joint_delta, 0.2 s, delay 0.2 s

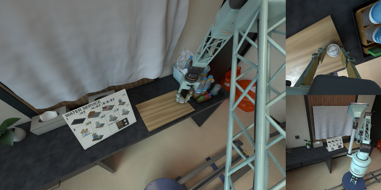R joints -17 51 106 0 23 -3, 758 219 42, 0 0 -100, 34 -94 0, 61. Torso joints 124. Base. Camera 49 246 819, 58 30 -76, 46 -89 0

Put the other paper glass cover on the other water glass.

R539460503498539463500 B500500500
